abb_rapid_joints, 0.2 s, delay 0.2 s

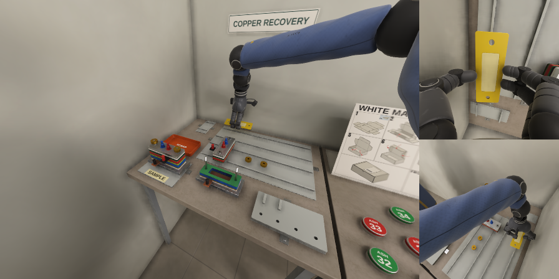R joints 120 16 -119 84 -71 20 -7, 911 -69 70, 18 -5 -98, -94 30 -19, 46, tips 0 -35 160, 15 34 161, -15 34 161. Torso joints 440. Base. Head 7 34. Camera 145 7 470, 82 10 -56, 12 -99 0
MoveAbsJ [120.3,16.4,-119.5,84.1,-71.3,19.6,-6.9], vmax, fine, tool0;
g_MoveTo 46.4;
Set_thumb [0.0,-35.0,160.1];
Set_index [15.2,33.9,160.9];
Set_middle [-15.2,33.9,160.9];
Set_torso [439.7];
Set_base [0.0,0.0,0.0];
Set_head [6.7,34.0];

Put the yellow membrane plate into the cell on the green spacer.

MoveAbsJ [125.3,20.7,-119.6,95.1,-65.9,23.5,-32.1], vmax, fine, tool0;
g_MoveTo 31.4;
Set_thumb [0.0,-28.3,157.2];
Set_index [15.2,27.9,158.9];
Set_middle [-15.2,27.9,158.9];
Set_torso [441.0];
Set_base [-0.1,0.1,0.0];
